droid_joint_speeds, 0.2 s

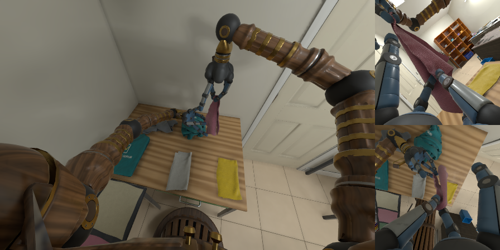R joints 26 96 -76 97 98 -103 -167, 663 -24 1279, 0 0 -100, -50 -86 0, 0, tips 0 -4 181, 115 0 177, -8 12 181, -116 0 177. L joints 26 60 -99 45 -3 98 155, 678 9 1057, -43 -87 26, -90 44 0, 0, tips 0 6 182, 127 0 173, 0 -13 182, -115 0 177. Torso joints 431. Base. Head 11 49. Camera 116 15 1672, 64 12 -76, 18 -98 0

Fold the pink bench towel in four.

[0.05, -0.02, 0.00, 0.00, -0.01, 0.00, 0.16, 1.00, 0.000, 0.000, 0.000, 0.000, 0.000, 0.000, 0.000, 0.000, 0.000, 0.000, 0.000, 0.000, 0.35, -0.01, -0.07, 0.53, -0.06, -0.53, 0.00, 1.00, 0.000, 0.000, 0.000, 0.000, 0.000, 0.000, 0.000, 0.000, 0.000, 0.000, 0.000, 0.000, 0.000, 0.000, 0.000, 0.00, 0.00, 0.00]
